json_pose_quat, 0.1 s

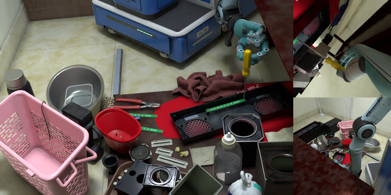R 377 597 226, 93 37 1, -37 93 -4, 16, tips 19 39 148, 28 74 149, 8 73 149, -12 52 66, -26 49 61. Camera 1322 1165 1002, -50 -58 -65, -70 71 -10
{"arm": {"position": [0.377, 0.597, 0.226], "rotation": [0.699, -0.146, 0.689, 0.123], "gripper": 0.016, "thumb": [0.019, 0.039, 0.148], "index": [0.028, 0.074, 0.149], "middle": [0.008, 0.073, 0.149], "ring": [-0.012, 0.052, 0.066], "little": [-0.026, 0.049, 0.061]}}

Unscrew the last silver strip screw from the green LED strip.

{"arm": {"position": [0.376, 0.598, 0.223], "rotation": [0.699, -0.145, 0.689, 0.124], "gripper": 0.002, "thumb": [0.024, 0.070, 0.135], "index": [0.026, 0.057, 0.143], "middle": [0.007, 0.058, 0.141], "little": [-0.025, 0.049, 0.062]}}
